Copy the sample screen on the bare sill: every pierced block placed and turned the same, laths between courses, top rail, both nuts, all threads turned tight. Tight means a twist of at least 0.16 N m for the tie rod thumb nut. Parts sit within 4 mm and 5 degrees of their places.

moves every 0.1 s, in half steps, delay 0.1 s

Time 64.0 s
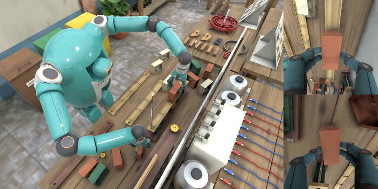C553 R488735333501600510404498527039t500472645i512528646m488528646e419656305 L545701413491599494582503442045t500532645i512469646m488469647e511630480

R500494500t500522493i500482496m500482496 L498472524500506500500t500504500m500496500
R500484500 L495472540500508500500
R500474502500498500500 L491472557500510500500
R497468512500486498500 L485478583500510500500
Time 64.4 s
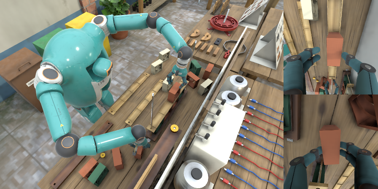C553 R487734333500600510404498527038t500473645i512528646m488528646e419655305 L544695418491599494580503440055t500537645i512465646m488464647e510627485

R490466527500470500500 L479492605500508500500
R484454549498452500500 L474512618500506500500
R478442566498440498500 L472530620500504500500
R475432580500428498500 L472544622502504502500e463498601
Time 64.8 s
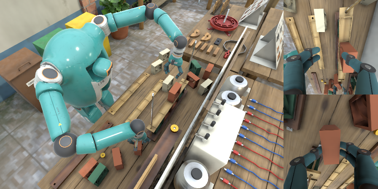C553 R486728337499600509401498511038t500472645i512528647m488528647e419651304 L541692436492600494576502435056t500537645i512465646m488464647e507623506

R474422590500420498500e529462508 L470552620502504502500
R480420593500418498500e539460517 L470556616500506500500
R488422591500418498500e548464526 L470556618500506500500
R501430586502418498500e557472535 L470560620500508500500
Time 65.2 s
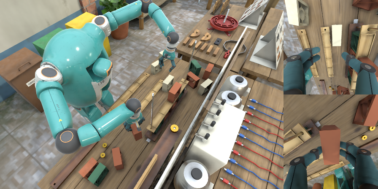C553 R480711357497600507413501451038t500472645i512528647m488528647e424644306 L534704464492600495574502432056t500537645i512465646m488464647e498624527

R517438580502420500500e563476541 L470562616500508500500
R542444570502418498500e570478554 L472558616500510500500
R567454564502414498500e573482564 L474556614500512500500
R592470556502408498500e576488579 L475552604502512500500
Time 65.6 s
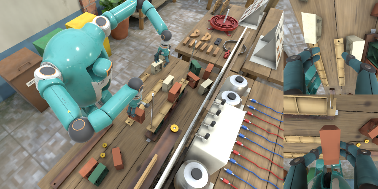C553 R483698374495600504457502410038t500472645i512528647m488528647e437639315 L528717490492600495569502428056t500537645i512465646m488464647e487624541

R608484547502404498500 L481542583502508500500
R617496538504404498500 L487532553500506500500
R618506534504406498500 L493522530
R608510529502412498500 L497510512
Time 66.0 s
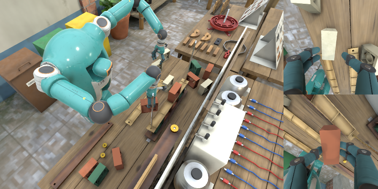C553 R502694384494600502516503401038t500472645i512528647m488528647e453637334 L524726507492600496565503424056t500537645i512465646m488464647e480624547

R594510526502422498500
R579510519502438498500
R561508513502452496500
R538510505500470496500
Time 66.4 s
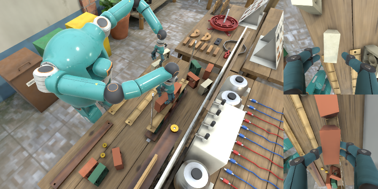C553 R526696391493600500573505432038t500472645i512528647m488528647e463637357 L524728509492600496564502423056t500537645i512465646m488464647e480625548

R518510502498486498500
R508506499
R504500500500498498500
R500498500
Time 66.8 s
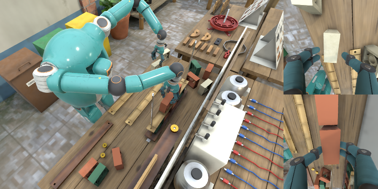C553 R531698392494600499582504443038t500472645i512528647m488528647e464638366 L524728509492600496564503423056t500537645i512465646m488464647e480625548

hold
hold
R500502500 L500512500
R498506500 L500522500
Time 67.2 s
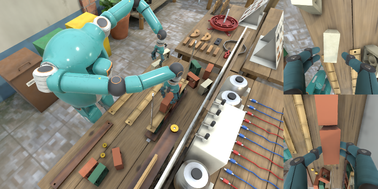C553 R531698392495600499583504444038t500472645i512528647m488528647e464638365 L524728509492600496564502423056t500537645i512465646m488464647e480625548

R498510502 L500528500
R500506500 L500526500
R500504496 L500520500
R501500492 L500514500
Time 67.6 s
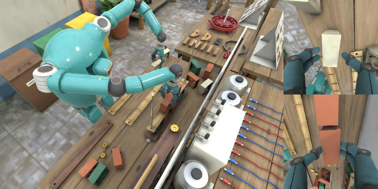C553 R531700392495600499583504444038t500472645i512528647m488528647e464639365 L524732509491600496564503423056t500537645i512465646m488464647e482627546

R498502496496500498500 L500508500
R496506504492500495500
R493508509491502493500
R495506512491502493500
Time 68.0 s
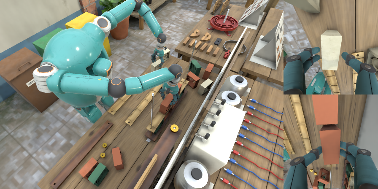C553 R531701391496600496583501444038t500472645i512528647m488528647e464640364 L524735509492600496564503423056t500537645i512465646m488464647e483628546

R495504508
Rt500521493i500482494
R500502500500500500500
hold
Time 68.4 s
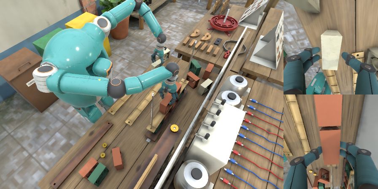C553 R530702393499600492582496443038t500472645i512528646m488528647e464639363 L524735509492600496564503423056t500537645i512465646m488464647e483628546

Rt500516495i500486496m500487496 Lt500496500i500504500m500504500
Rt500505499i500495499m500495499 L500500500t500488500i500512500m500512500
Rt500499500i500501500m500501500
R500500500t500498500i500502500m500502500 L500502500t500497500i500502500m500502500
R500496500t500497500i500503500m500503500 Lt500492497i500506498m500506498
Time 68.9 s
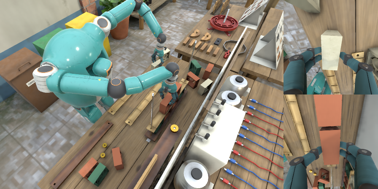C553 R530702393499600492582496443040t500471645i512528646m488528647e464639363 L524735509492600496564503423041t500529645i512471647m488471647e483628546

R500486500t500496500i500504500m500504500 L500504498t500483494i500513496m500513496
R500474502 Lt500478492i500517495m500517495
R493472507m500503500 L500498500t500480494
R485476513 L500494500t500479493i500518495m500518495
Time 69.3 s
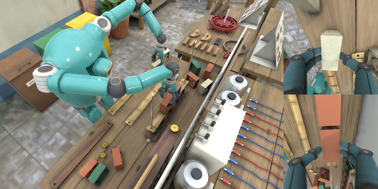C553 R530699393499600492582496443048t500467645i512532646m488532647e464638363 L524735509492600496564503423038t500528644i512472646m488472646e483629546

R472476520t500499500 L500484500500502500500
R461474531 L502472496500506498500
R444472547 L501466484500518500500
R429472560502500500500 L501464470502534502500
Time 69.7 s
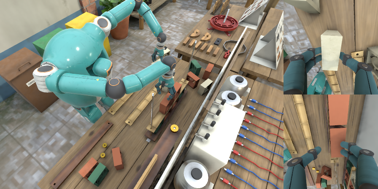C553 R524694397500600492582496443050t500466645i512533646m488533647e463635359 L524733509492600497562502422038t500528644i512472646m488472646e482627547

R416482571 L504454450502556502500
R411494579502500500500 L508442432502576500500
R409508583504502498500 L509436418502592500500e531490468
R411520585 L509432412502602502500e540488457
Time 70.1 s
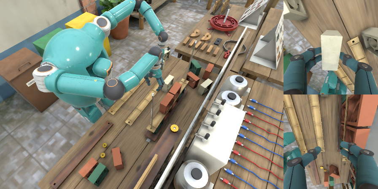C553 R507690412500600493582496443050t500466645i512533646m488533647e463633356 L525723499491600501528504404038t500528644i512472646m488473646e485626544

R413528583504500500500 L512432409504606502500e542490451
R415534583504500500500 L514436407504606500500e543492445
R417534583506500499500 L520438407502606498500e541490441
R417538583506500499500 L524446408504606500500e542492435
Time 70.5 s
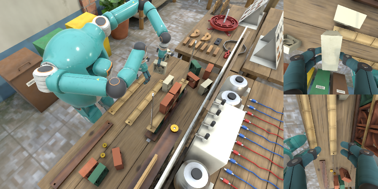C553 R488696430501600495582496443050t500466645i512533646m488533647e464636362 L527709480495599510453507412038t500528644i512473646m488473646e493624534

R423536580504500498500 L534454407504606500500e542496431
R432530573502500498500 L544458405502606498500e538496429
R447526558 L556470406502604498500e534502427
R467514539 L568476409500596496500e530504428
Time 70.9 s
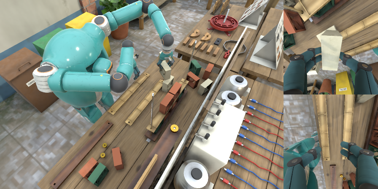C553 R471704447503600498582497442050t500466645i512533646m488533647e465641374 L534699460505599513404509472038t500528644i512473646m488473646e502623519

R484506519502500500500 L569486423500582496500e523508436
L561498439500566498500e519514445
L552498454498550498500e512510457
L543502465500538498500
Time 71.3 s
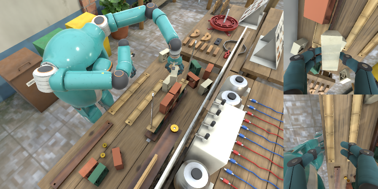C553 R467706452503600498582497442050t500466645i512533646m488533647e465642379 L547696445513599509404510528038t500528644i512473646m488473646e508625505

L536504473500530498500
L534504475500526498500
L526508482500518498500
L515510489500510500500
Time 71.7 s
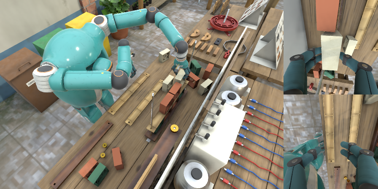C553 R467705452503600499582497442050t500466645i512533646m488533647e465642379 L557697436516599504417511555038t500528644i512473646m488473646e509627498

hold
L500500500
L498498502498500498500
hold
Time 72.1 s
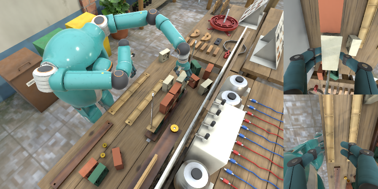C553 R467705452503600499582497442050t500466645i512533646m488533647e465642379 L559698435516599504419511558038t500528644i512473646m488473646e510628496

L500498500
hold
L500502502500498500500
L498506504
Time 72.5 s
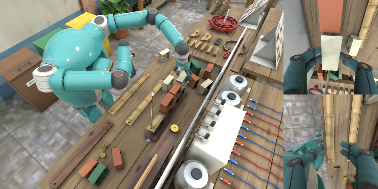C553 R467705452503600499582497442050t500466645i512533646m488533647e465642378 L559699435516599503420512558038t500528644i512473646m488473646e510628496

L498508504
L498506502
L494504499
L492500497
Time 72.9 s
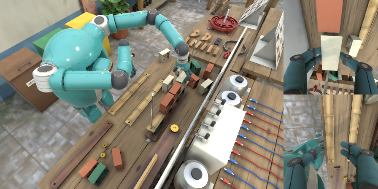C553 R467705452503600499582497442050t500466645i512533646m488533647e465642378 L559700436516599503419512558038t500528644i512473646m488473646e510629497

L496502498502498504500
L504504498501498508500
L510508497503500512500
L512506497503500512500
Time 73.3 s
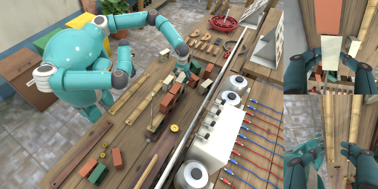C553 R467705452503600499582497442050t500466645i512533646m488533647e465642378 L558702435514599504418509557038t500528644i512473646m488473646e510630495

L508504499
L502502500500500502500
hold
hold
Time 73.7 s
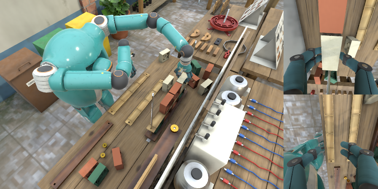C553 R467705452503600499582497442050t500466645i512533646m488533647e465642378 L560702435508600505418504557038t500528644i512473646m488473646e510632491

R500520500t500495500i500505500m500504500 Lt500484496i500513497m500513497
R500542500t500492500i500508500m500508500 Lt500495499i500505499m500504499
R500568500m500507500 L502500500t500501500i500499500m500499500
R502590500 L502496500t500502500i500498500m500498500
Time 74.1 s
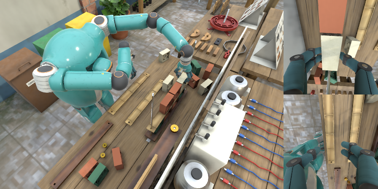C553 R467709452502600499582497442054t500464645i512535646m488535647e464645379 L560702435508600505418504557038t500528645i512472646m488473646e510632491

R500606500e489562507 L500484500t500503500i500497500m500497500
R500610500e485566509 L498470502t500503500i500496500m500496500
R500606500 L491462511t500506500i500494500m500494500
R500594500 L482462525
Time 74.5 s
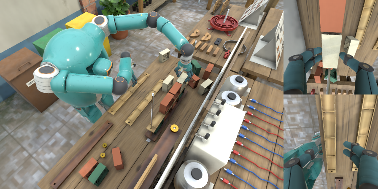C553 R467731452502600498582497442065t500458645i512541646m488541647e462657380 L560699435508600505418504557045t500532645i512469646m488469646e511630492

R500570500 L466468545500502500500
R500546500 L453474560t500502501
R500522500 L444504572500504500500i500499501
R500508502 L439546575
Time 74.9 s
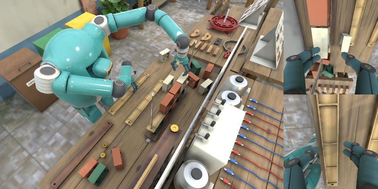C553 R467747452502600498582497442065t500458645i512541646m488541647e459665383 L553692444509600505419504558054t500537645i512465646m488465646e508625504

L450586566502502502500
L467610553500502502500e489532539
L485618537500502502500
R500498498 L494608526
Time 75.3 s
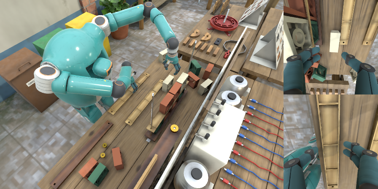C553 R467748452503600499582497442065t500458645i512541646m488541647e459666383 L544705457509600505420504559056t500537646i512464647m488465646e503629518

L499582514
L501552506500502500500
L502526502
hold
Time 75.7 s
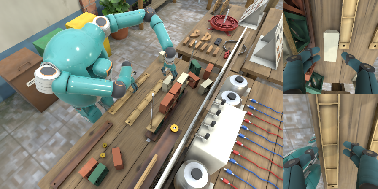C553 R467748452503600499582497442065t500458645i512541646m488541647e459666383 L543726462508600505420503560055t500537646i512464647m488465646e504637518

hold
hold
R500510500 L500508498
R500520500 L502520498
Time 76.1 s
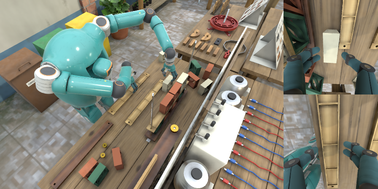C553 R467748452503600499582497442065t500458645i512541646m488541647e459666383 L543728462508600505420503560055t500537646i512464647m488465646e504637518

R500526500 L500528498500498500500
R502526500 L500526500
R500520500 L500520500
R500514500 L500512500
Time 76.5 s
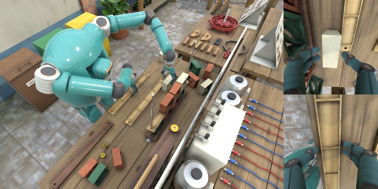C553 R467754452503600499582497442065t500458645i512541646m488541647e458668384 L543733461508600505420503560055t500537646i512464647m488465646e505640517

L500506500
hold
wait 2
L500502500t500491500i500509500m500508501
Lt500488500i500512500m500511501
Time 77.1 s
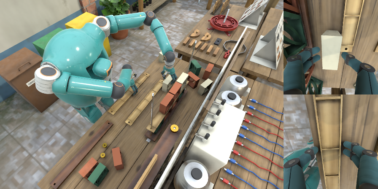C553 R467755452503600499582497442065t500458645i512541646m488541647e458669384 L543734461508600505420504560055t500537646i512464647m488465646e505641516

L500502500t500495500i500504500m500504501
L500502500t500493498i500506499m500506499
L500504500t500485495i500511497m500510497
Lt500477492i500518495m500517495
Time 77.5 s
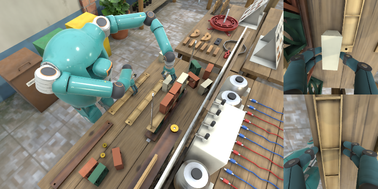C553 R467755452503600499582497442065t500458645i512541646m488541647e458669384 L543735461508600505420504560042t500530646i512471647m488471647e505642516

L500500500m500517495
L502492500t500477492i500518495m500518495
L502474500500494498500
R500500500 L500452498500486498500
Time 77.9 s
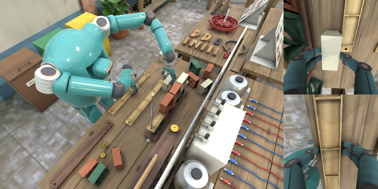C553 R467755452502600499582497442065t500458645i512541646m488541647e458669384 L543735461508600505420503560038t500528645i512472647m488473646e505642516

L498430496500468498500
L497412492500450500500
L495394486500436498500e498448498
L492380477500426498500e499442492
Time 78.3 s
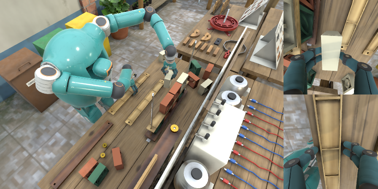C553 R467755452503600499582497442065t500458645i512541646m488541647e458669384 L542718460507599507406504535038t500528645i512473647m488473646e504635518

L485376467500422498500e502444482
L480380454500420500500e505450470
L477388440500422500500e510454457
L474394430502420498500
